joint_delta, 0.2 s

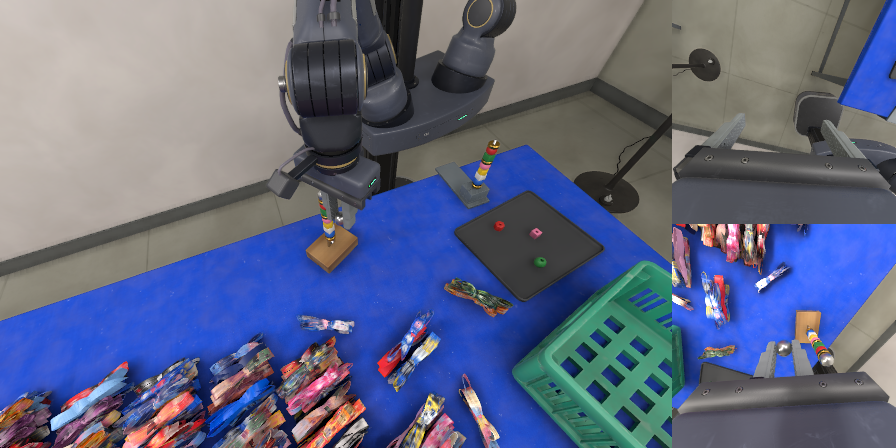R joints 24 20 -9 74 -14 76 -143, 428 -506 222, 0 0 -100, -92 -40 0, 22. L joints 11 7 -3 78 -19 90 -14, 406 399 323, 0 0 -100, 0 -100 0, 110. Torso joints 536. Base. Camera 698 -641 607, -54 25 -80, 51 86 -8

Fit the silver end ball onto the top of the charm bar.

R450480526555480489517494 B500500500
